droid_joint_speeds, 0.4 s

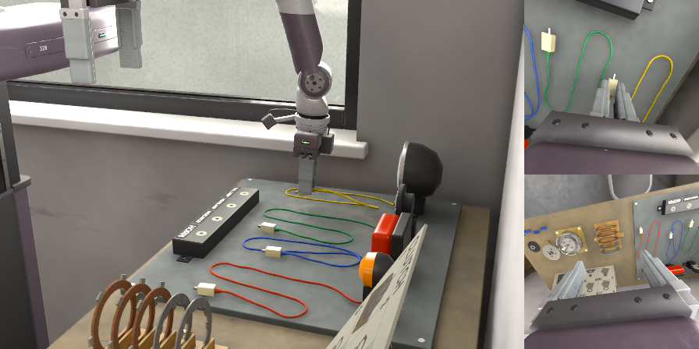R joints 9 6 17 121 0 35 -9, 356 -235 394, 0 0 -100, 0 100 0, 94. L joints 15 79 9 76 -2 20 -9, 458 294 58, -7 -1 -100, -7 100 0, 14. Torso joints 939. Base. Camera 801 -902 531, -33 88 -34, 94 34 -1

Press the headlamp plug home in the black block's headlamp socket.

[0.00, 0.03, -0.05, 0.03, 0.00, -0.01, 0.00, 0.00, -0.05, -0.74, 0.89, 0.28, -0.06, -0.96, 0.11, 1.00, 0.000, 0.000, 0.000, 0.000]
